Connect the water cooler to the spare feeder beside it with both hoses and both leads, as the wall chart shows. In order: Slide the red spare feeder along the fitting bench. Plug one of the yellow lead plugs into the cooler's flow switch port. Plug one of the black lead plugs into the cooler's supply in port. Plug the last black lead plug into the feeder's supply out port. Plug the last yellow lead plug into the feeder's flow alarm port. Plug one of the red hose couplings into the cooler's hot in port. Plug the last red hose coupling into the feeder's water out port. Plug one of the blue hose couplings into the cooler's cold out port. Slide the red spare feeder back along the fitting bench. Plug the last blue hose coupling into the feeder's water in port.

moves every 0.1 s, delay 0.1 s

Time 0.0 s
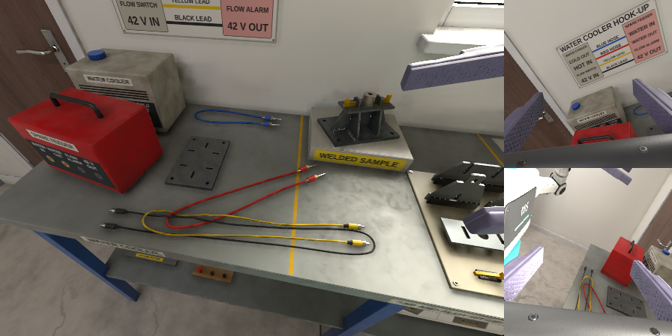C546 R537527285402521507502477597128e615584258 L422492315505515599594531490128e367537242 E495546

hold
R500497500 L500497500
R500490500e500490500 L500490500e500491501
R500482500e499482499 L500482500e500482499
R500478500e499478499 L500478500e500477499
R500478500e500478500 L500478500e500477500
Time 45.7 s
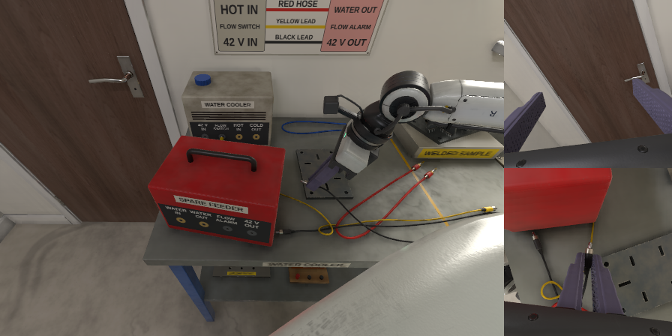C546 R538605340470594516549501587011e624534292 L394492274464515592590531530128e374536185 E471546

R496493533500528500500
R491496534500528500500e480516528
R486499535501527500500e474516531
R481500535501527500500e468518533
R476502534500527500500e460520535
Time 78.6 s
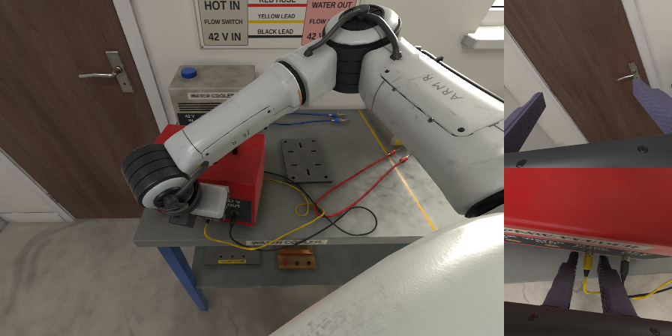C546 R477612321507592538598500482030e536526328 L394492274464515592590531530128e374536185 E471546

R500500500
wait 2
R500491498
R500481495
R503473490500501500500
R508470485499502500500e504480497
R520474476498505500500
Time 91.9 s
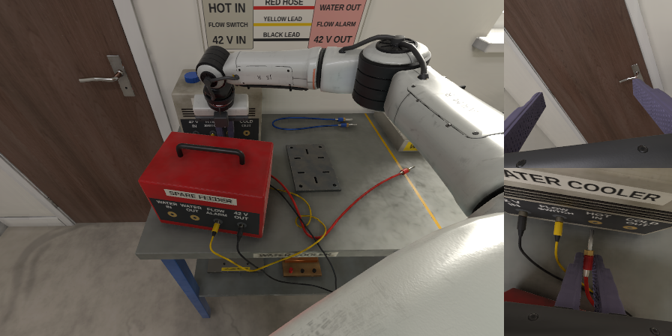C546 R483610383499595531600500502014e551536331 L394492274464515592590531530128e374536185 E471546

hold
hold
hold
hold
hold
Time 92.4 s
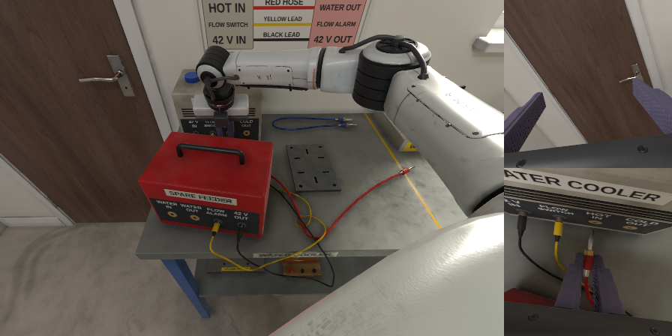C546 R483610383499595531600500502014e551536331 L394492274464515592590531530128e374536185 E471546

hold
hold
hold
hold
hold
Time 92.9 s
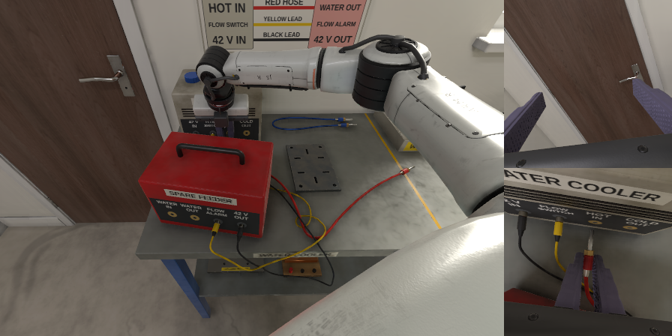C546 R483610383499595531600500502014e551536331 L394492274464515592590531530128e374536185 E471546

hold
hold
hold
hold
hold
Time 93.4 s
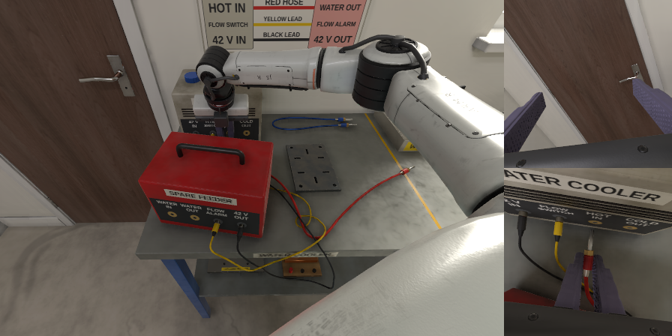C546 R483610383499595531600500502014e551536331 L394492274464515592590531530128e374536185 E471546

hold
R502507502
R503512505
R503510508
R501503509
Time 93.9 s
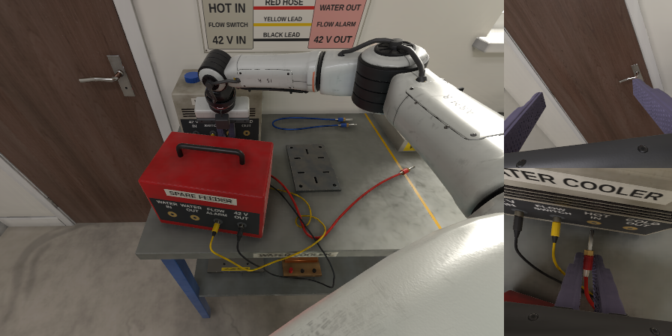C546 R483612384499595531600500502014e551537331 L394492274464515592590531530128e374536185 E471546

R499500508
R499500508
R500500505
R500499502
hold
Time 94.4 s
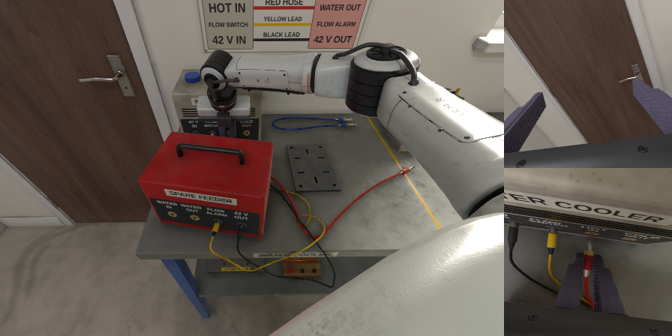C546 R483613388499595530600500502014e549538331 L394492274464515592590531530128e374536185 E471546

hold
R500499504
R500499508
R500499510501501500500
R500499512
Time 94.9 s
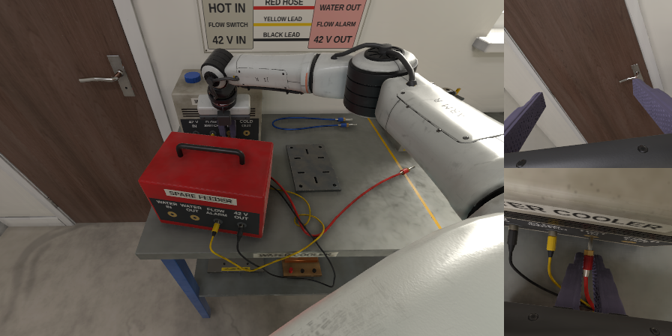C546 R483613390499595530600500502014e548539331 L394492274464515592590531530128e374536185 E471546

R500500515
R500499514
R500500517
R500500520
R501500518
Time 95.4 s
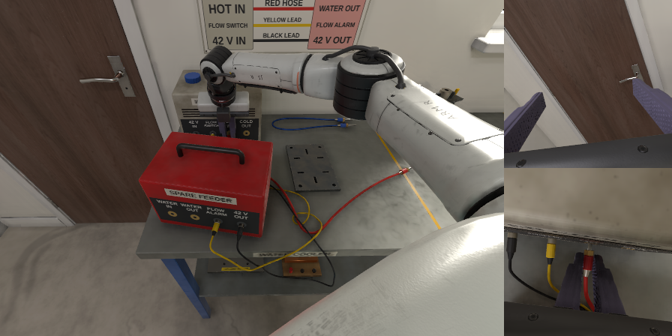C546 R483613393500596528600500501014e544540331 L394492274464515592590531530128e374536186 E471546

hold
hold
hold
R500500504
R500500498
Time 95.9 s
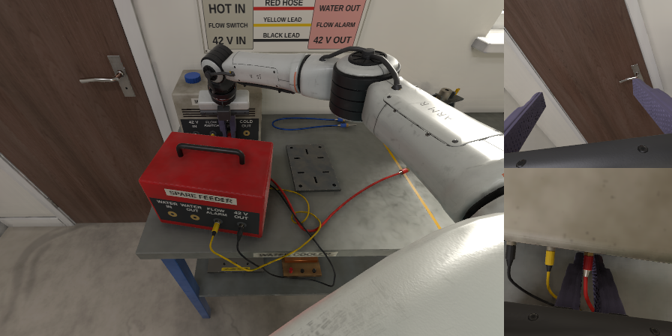C546 R483613395500596528600500501014e542540331 L394492274464515592590531530128e374536185 E471546

R500499496
hold
hold
R500499499500500500516
R500499500
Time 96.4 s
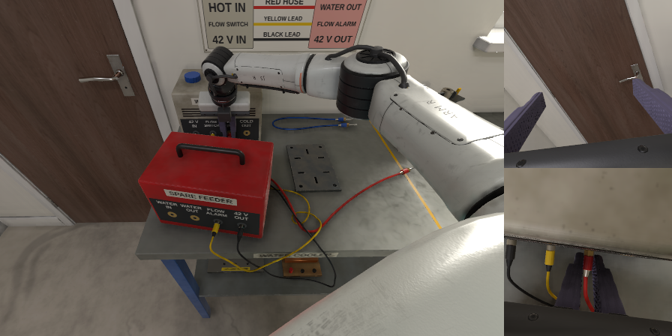C546 R483613394499595531600500501014e545539330 L394492274464515592590531530128e374536185 E471546

hold
R500499500
hold
hold
hold
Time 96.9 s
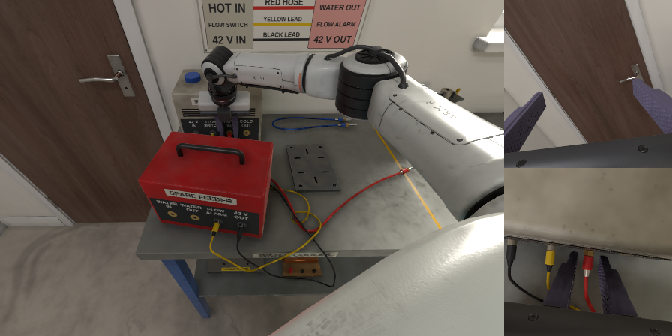C546 R483613394499595531600500501030e545539331 L394492274464515592590531530128e374536185 E471546

hold
R500493497
R502485495
R508478492500501500500e515484501
R517475488500503500500
R532479486501506499500
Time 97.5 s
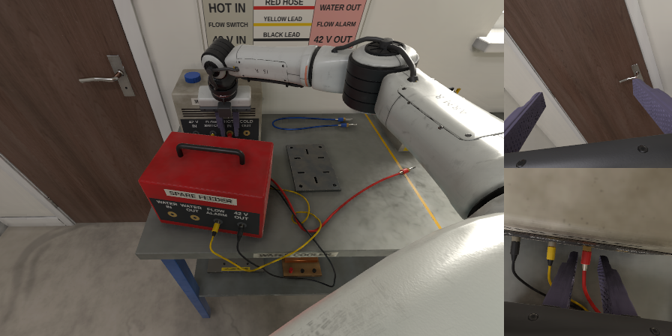C546 R485608392499595531600500501030e549535331 L394492274464515592590531530128e374536185 E471546

R546486486502508499500
R553490487502510500500
R554492487502511500500
R555494488501513499500
R556495490501514499500
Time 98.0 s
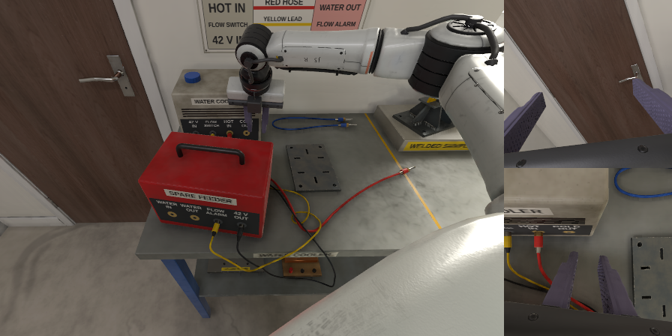C546 R508599385504593535599501486030e573530329 L394492274464515592590531530128e374536185 E471546

R557498491501515499500
R557499492500517499500
R556499493500518499500
R556500492500518499500e530500483
R556500492500517499500e530500481
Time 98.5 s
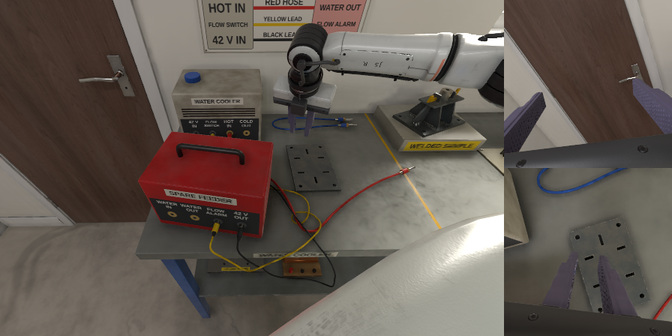C546 R538598380515593534590501457030e594531321 L394492274464515592590531530128e374536185 E471546

R556500492500517499500
R556503491500517499500
R555505491500517500500
R554508490499516500500
R554510489499515499500
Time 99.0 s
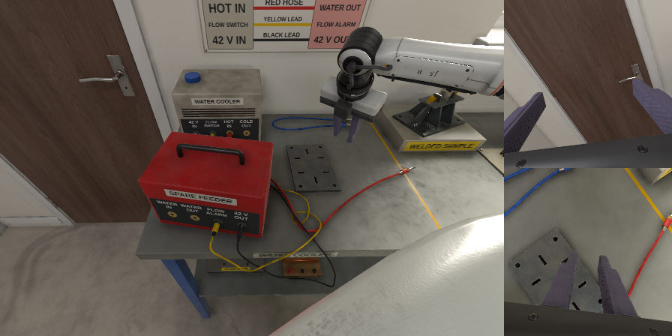C546 R569599375526592528572501431030e611533309 L394492274464515592590531530128e374536185 E471546

R553512488500514499500
R552514487500514500500
R551516486500514500500
R548517487500513500500
R540518490500510500500
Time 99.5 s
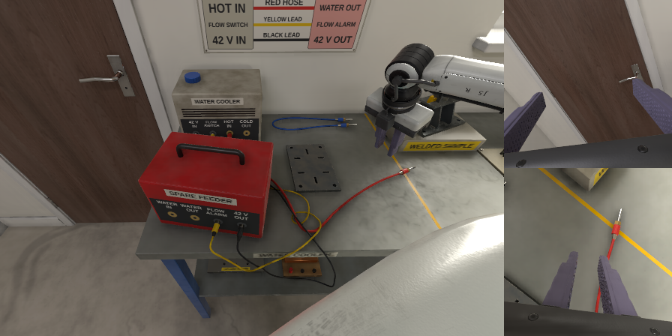C546 R598606369532593519551500414030e622536296 L394492274464515592590531530128e374536185 E471546

R530519493500507500500
R518518497499504500500
R509514500500502500500
R503508500
hold
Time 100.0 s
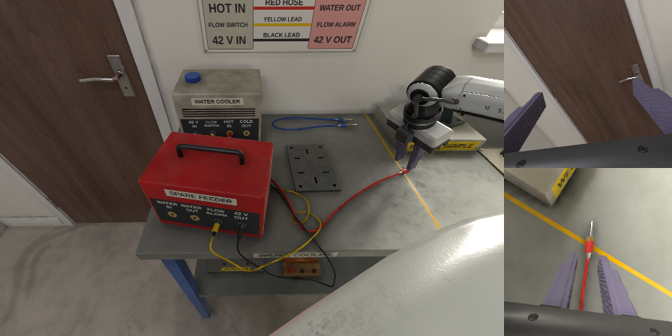C546 R612615366534593515540500408030e625537291 L394492274464515592590531530128e374536185 E471546

hold
hold
R503504501
R506508503
R509512504499500499500
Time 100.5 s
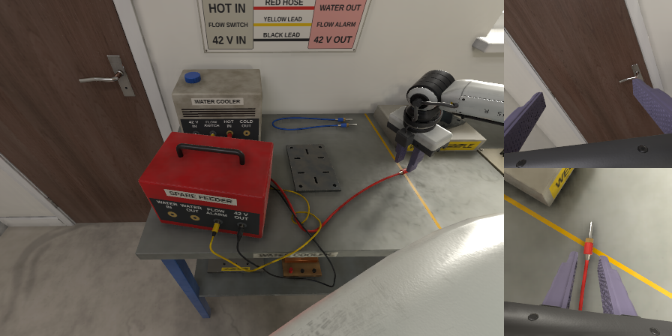C546 R613617366534593515540500408030e625537290 L394492274464515592590531530128e374536185 E471546

R510515504
R508515503
R507513502
R505510502
R503507502
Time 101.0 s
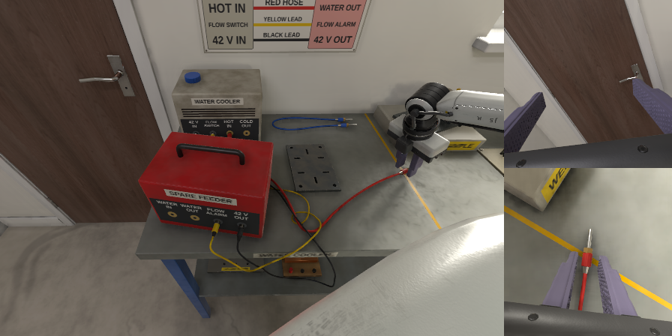C546 R618625367535593514540499408030e624538293 L394492274464515592590531530128e374536185 E471546

R501505501
hold
R500501500
R500500500500500500470
hold
hold
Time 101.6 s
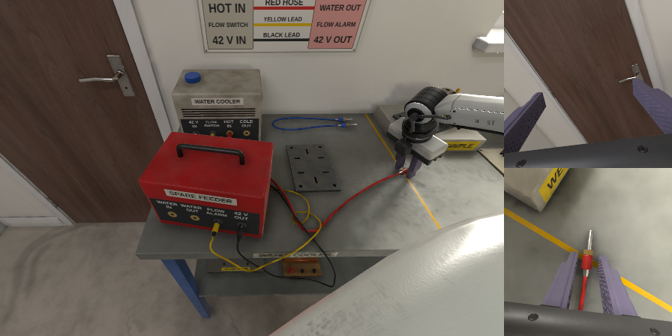C546 R618626368535593514540499408030e623538293 L394492274464515592590531530128e374536185 E471546

hold
hold
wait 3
R500494500
R499486499500499500500
R494479496500497500500
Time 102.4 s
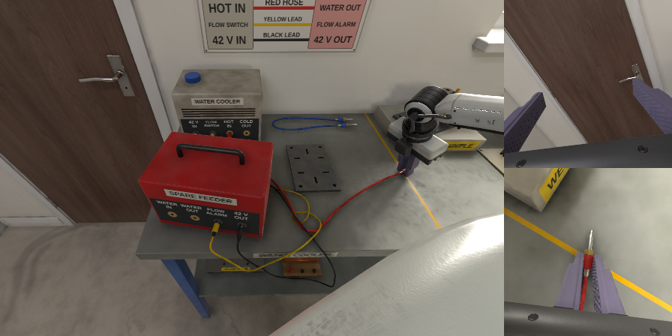C546 R618625368535593514540499408013e623538293 L394492274464515592590531530128e374536185 E471546

R488474492499495500500
R476474484498492501500e505503488
R466476477497488501500e505504487
R461478474496486501500e504504489
R459479473495486501500
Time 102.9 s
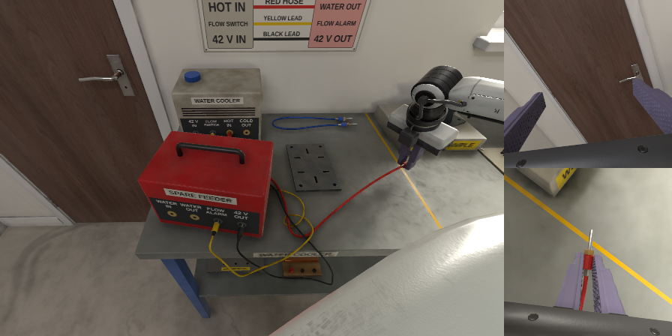C546 R608612361532593517552498414013e627538286 L394492274464515592590531530128e374536185 E471546

R458481472495489501500
R457482472495493501500
R457483472494497500500
R457485472494500499500
R456486472493504499500
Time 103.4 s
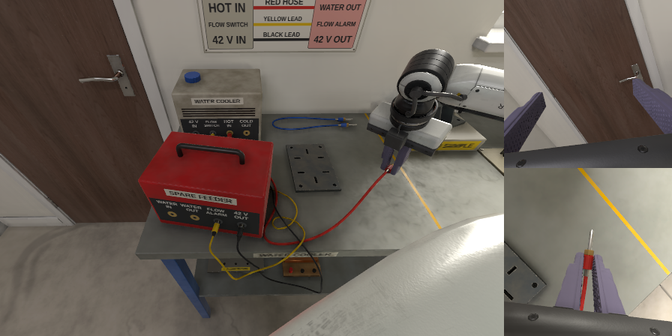C546 R586602346528595515566492425013e625537289 L394492274464515592590531530128e374536185 E471546

R455487472493507498500
R455487472493508498500
R456488471494508498500e466486536
R456490471494507498500
R456491471495504499500
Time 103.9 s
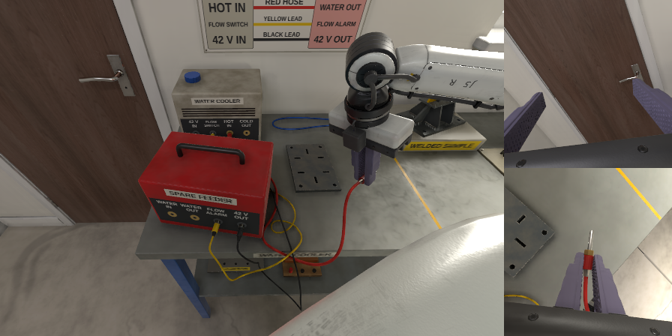C546 R562594331533594502557482420013e612532308 L394492274464515592590531530128e374536185 E471546

R455495470497498501500
R455500470499493503500
R456504470501488505500
R456507470502484506500e462493518
R456509471503481506500e456492517
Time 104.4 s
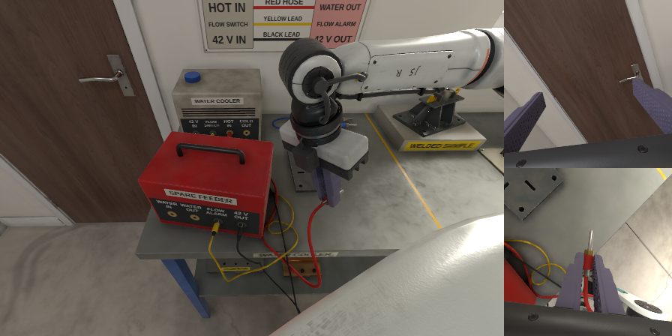C546 R538592315532595501563480425013e591527323 L394492274464515592590531530128e374536185 E471546

R456509472503479506500
R455509473503479504500
R454507475504480502500
R452504477504481500500e428487500
R451502480504482498500e429481492
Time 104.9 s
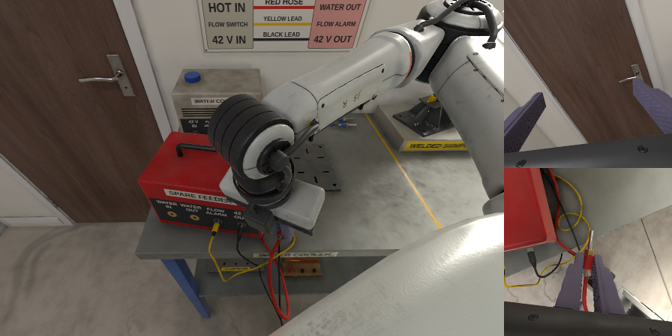C546 R514597300522596519587489453013e560524330 L394492274464515592590531530128e374536185 E471546

R451503484504484497500e433488486
R450506489504485497500e440499483
R450512499504488500500e455505485
R451518508503491503500
R456522516503495506500
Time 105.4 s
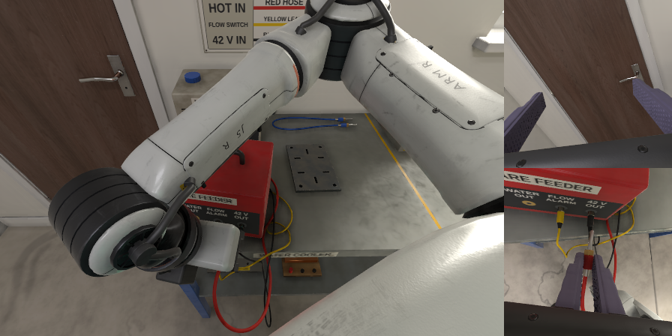C546 R487600293520593532597487478013e525520323 L394492274464515592590531530128e374536185 E471546

R462523521503498507500
R470521521502499507500
R477517517501500506500
R485512513501500505500
R491507508
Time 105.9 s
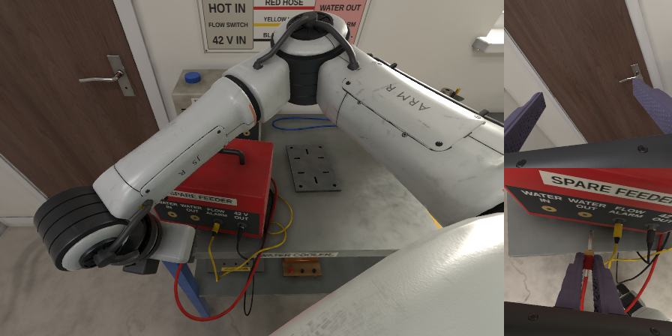C546 R468611302510593536598497482013e519527321 L394492274464515592590531530128e374536185 E471546

R496504505500500502500
R499501502
hold
hold
hold
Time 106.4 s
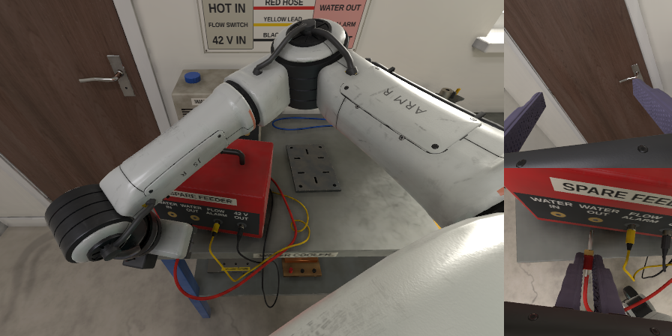C546 R465613304507593537598500483013e519528321 L394492274464515592590531530128e374536185 E471546

hold
hold
hold
hold
hold
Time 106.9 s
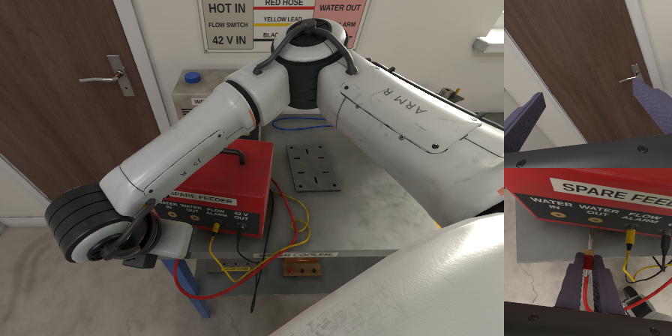C546 R465613304507593537598500482013e519528321 L394492274464515592590531530128e374536185 E471546

hold
hold
hold
hold
hold
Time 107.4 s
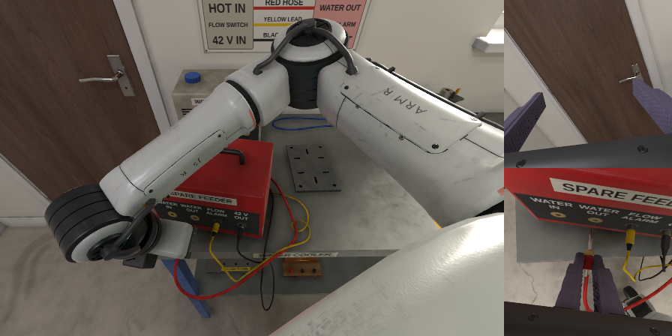C546 R465613304507593537598500482013e519528321 L394492274464515592590531530128e374536185 E471546

hold
hold
hold
hold
hold
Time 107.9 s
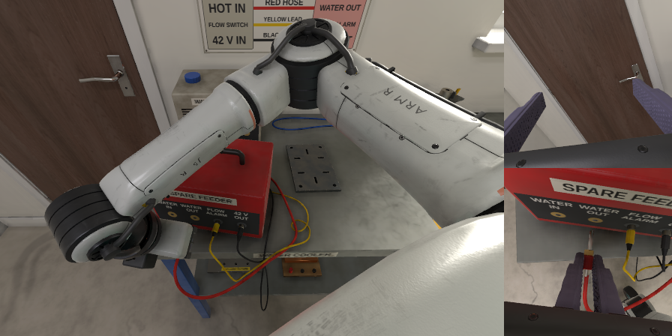C546 R465613304507593537598500482013e519528321 L394492274464515592590531530128e374536185 E471546

hold
hold
hold
hold
hold
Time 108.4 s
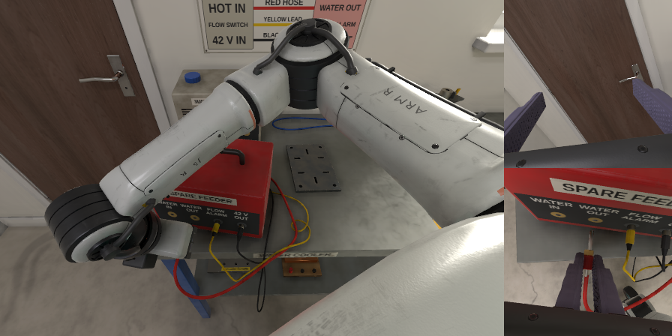C546 R465613304507593537598500482013e519528321 L394492274464515592590531530128e374536185 E471546

hold
hold
hold
hold
R502500503
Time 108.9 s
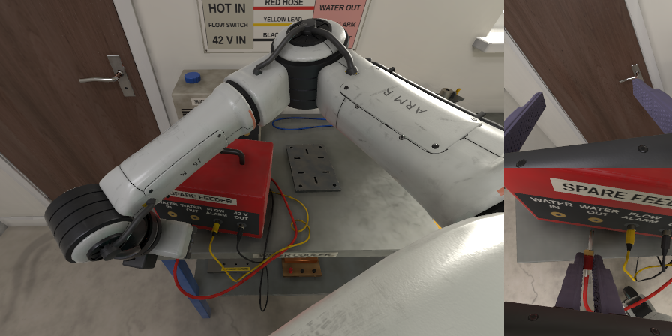C546 R465613304507593537598500482013e519528321 L394492274464515592590531530128e374536185 E471546

R503500506
R503500508
R502500509
R501500509
R501500508
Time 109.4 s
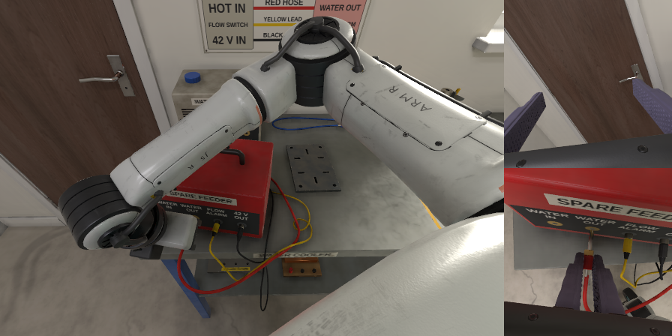C546 R466613308507593537598500482013e521528323 L394492274464515592590531530128e374536185 E471546

hold
R500500502
hold
R500500500
R500500500
R501500504
R501500508
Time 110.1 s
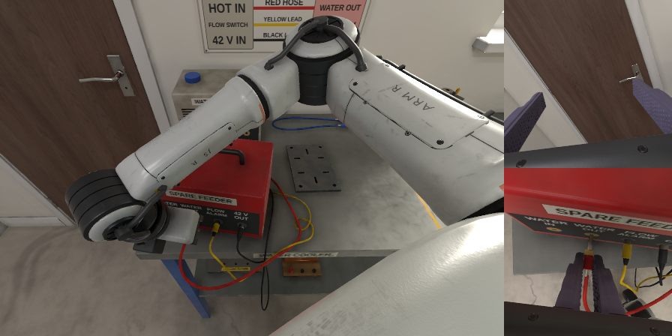C546 R467613310507593537598500482013e523528323 L394492274464515592590531530128e374536185 E471546

R502500510
R502500512
R502500514
R502500514
R503500517
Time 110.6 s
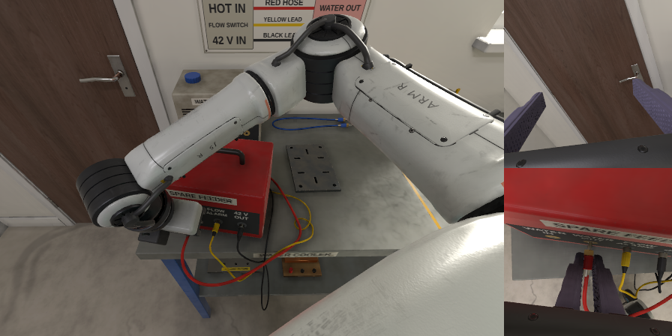C546 R467613313507593535599500483013e526528325 L394492274464515592590531530128e374536185 E471546

R503501520
R503501521
hold
hold
hold
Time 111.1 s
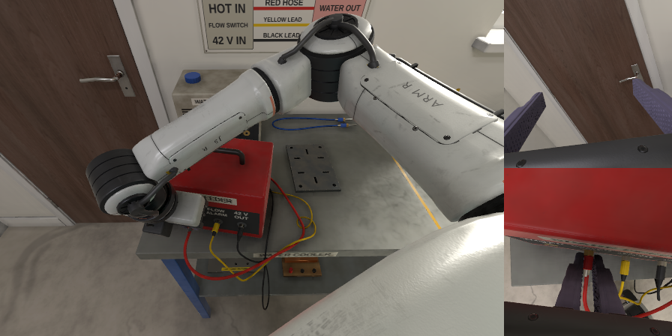C546 R468613316506594534599500483013e528528326 L394492274464515592590531530128e374536185 E471546

hold
R501500504
R500500498
R500499497
hold
